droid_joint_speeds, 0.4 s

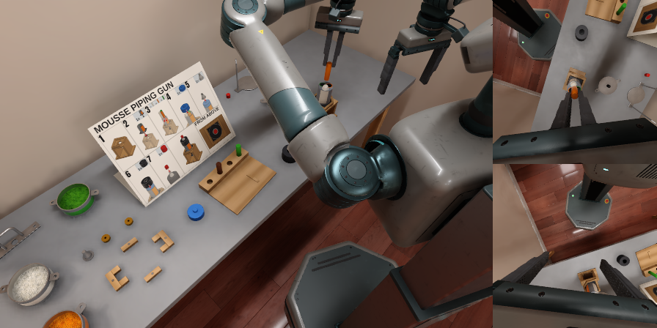R joints 107 31 -71 134 -60 99 -72, 361 -111 298, 0 0 -100, 0 100 0, 128. L joints 110 17 -94 95 110 -91 44, 570 12 264, -1 1 -100, 56 83 0, 17. Torso joints 691. Base. Camera -221 516 888, 59 -15 -79, -29 -96 -3

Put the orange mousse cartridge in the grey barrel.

[0.00, 0.00, 0.00, 0.01, 0.00, 0.00, 0.00, 0.00, -0.06, -0.02, -0.06, 0.03, -0.06, 0.08, 0.02, 0.90, 0.002, 0.000, 0.000, 0.000]
